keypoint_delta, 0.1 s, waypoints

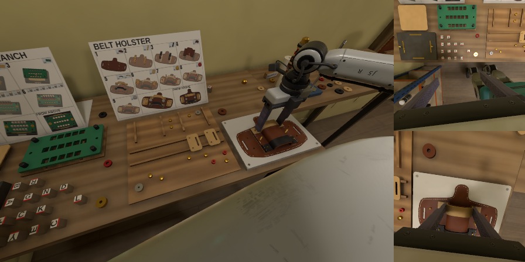R 279 431 368, 0 100 0, 95 0 30, 80. L -378 158 0, 0 100 0, 90 0 43, 128. Base. Head -25 52. Camera 473, 0 79 62, 100 0 0

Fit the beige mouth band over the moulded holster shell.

R500499501491500495510501501 L499500500 B501500500 E501500
